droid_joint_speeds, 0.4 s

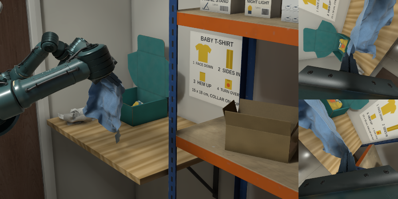R joints 112 25 -101 102 -117 74 -170, 570 -58 300, 72 2 -69, 67 -29 69, 2. L joints 63 26 -41 111 29 -104 -37, 566 149 299, 75 2 -66, -66 -11 -74, 2. Torso joints 387. Base. Camera -292 -1390 754, 57 76 -31, 80 -61 -1

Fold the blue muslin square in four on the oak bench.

[0.00, 0.00, 0.00, 0.00, 0.00, 0.00, 0.00, 1.00, -0.03, 0.07, 0.04, 0.03, 0.04, 0.02, -0.03, 0.98, 0.000, 0.000, 0.000, 0.000]
